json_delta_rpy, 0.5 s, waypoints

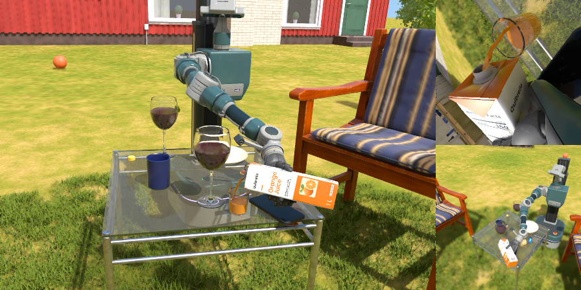R 891 -184 563, 96 -11 26, 21 -30 -93, 60, tips 15 10 125, 21 85 125, 4 85 125, -12 85 122, -27 84 109. Camera 1650 -708 973, -86 38 -33, 39 92 3

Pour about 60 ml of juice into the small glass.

{"arm": {"position": {"x": 0.2, "y": -0.1, "z": 1.7}, "rotation": {"roll": 0.2, "pitch": -0.1, "yaw": 0.0}, "grip": 0.47, "thumb": {"thumb_x": 1.9, "thumb_y": 27.8, "thumb_z": -4.1}, "index": {"index_x": -0.6, "index_y": -16.0, "index_z": -1.1}, "middle": {"middle_x": 0.8, "middle_y": -10.0, "middle_z": -1.1}, "ring": {"ring_x": 0.1, "ring_y": -3.0, "ring_z": 0.0}, "little": {"little_x": 0.0, "little_y": -2.1, "little_z": 0.0}}}
